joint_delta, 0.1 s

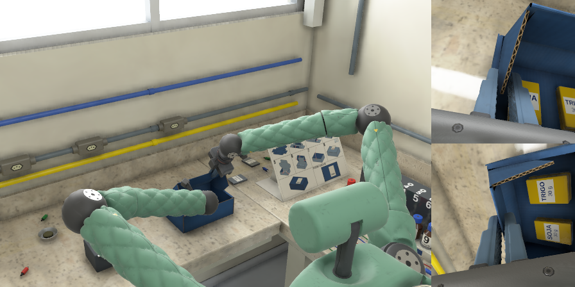R joints 125 39 -125 104 -99 56 -22, 885 -191 181, 56 0 -83, -83 -1 -56, 6. L joints 112 23 -118 111 37 -71 107, 857 -20 115, 87 2 -49, 1 -100 -1, 14. Torso joints 610. Base. Camera -460 704 1121, 74 -50 -45, -56 -83 1

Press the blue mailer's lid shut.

R497500500496507499495499 L514509507533506487510500 B500500500
